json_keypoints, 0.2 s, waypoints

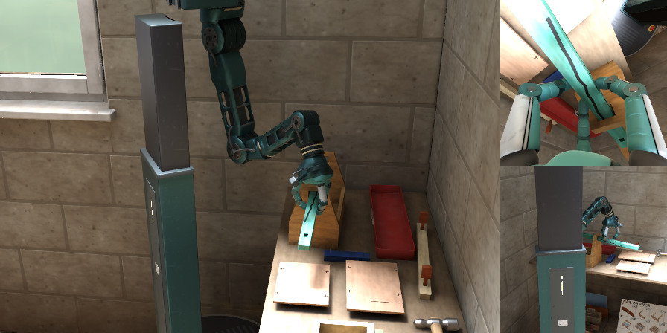R 223 -329 172, 8 8 -99, 9 99 9, 39, tips 0 -28 151, 26 15 151, -22 13 151. Base. Camera -508 -1660 921, 34 86 -38, 93 -38 -1
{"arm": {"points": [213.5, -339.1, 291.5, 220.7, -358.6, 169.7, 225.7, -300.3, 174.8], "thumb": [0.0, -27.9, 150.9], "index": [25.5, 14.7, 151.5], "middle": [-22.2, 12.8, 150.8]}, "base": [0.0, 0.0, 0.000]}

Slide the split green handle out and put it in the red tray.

{"arm": {"points": [213.1, -338.9, 291.0, 221.0, -349.5, 170.0, 224.5, -309.1, 173.5], "thumb": [0.0, -20.8, 148.4], "index": [12.5, 6.7, 146.4], "middle": [-12.2, 6.8, 146.8]}, "base": [-0.5, 0.0, 0.000]}
